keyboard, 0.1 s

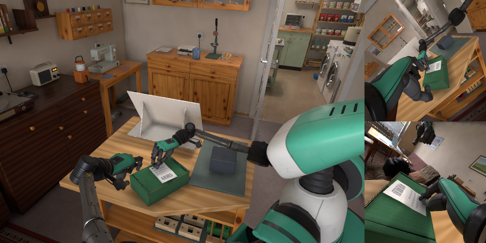R -88 706 842, -43 85 -32, -68 -53 -50, 0, tips 15 48 122, 25 49 125, 7 54 127, -10 41 62, -21 39 56. L -149 587 632, 18 94 30, -49 35 -80, 28, tips 16 -17 107, 16 -77 107, 6 -44 74, -10 -40 66, -21 -39 59. Base. Camera 791, 2 49 87, 100 -3 0

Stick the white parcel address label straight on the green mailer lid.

L> d10 f10 w12 k1 e3 j1
